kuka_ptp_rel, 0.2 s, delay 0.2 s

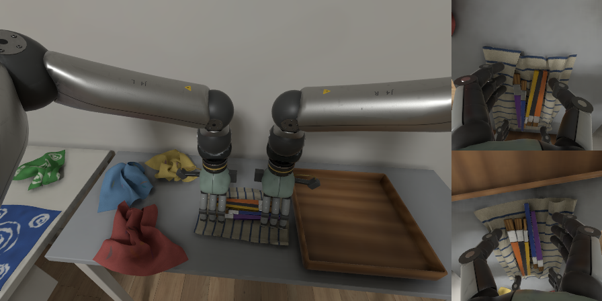R joints 109 21 -114 101 -71 17 -7, 506 -89 33, -5 0 -100, -100 7 5, 85, tips 0 -53 145, 23 50 147, 0 50 147, -23 50 147. L joints 111 16 -117 100 -67 18 -10, 505 67 32, -4 1 -100, 100 -3 -4, 74, tips 0 48 145, 23 -45 146, 0 -44 147, -23 -44 146. Torso joints 616. Base. Camera 140 7 551, 75 7 -66, 9 -100 0

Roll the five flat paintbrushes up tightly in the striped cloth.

R: PTP_REL {A1 -0.05, A2 -0.03, A3 -0.04, A4 -0.14, A5 0.02, A6 0.00, A7 -0.10}
L: PTP_REL {A1 -0.15, A2 -0.19, A3 -0.15, A4 -0.79, A5 0.00, A6 0.25, A7 -0.40}
L: GRIP(73.7)
L: SET_ring({ring_x 0.0, ring_y -1.5, ring_z 0.0})
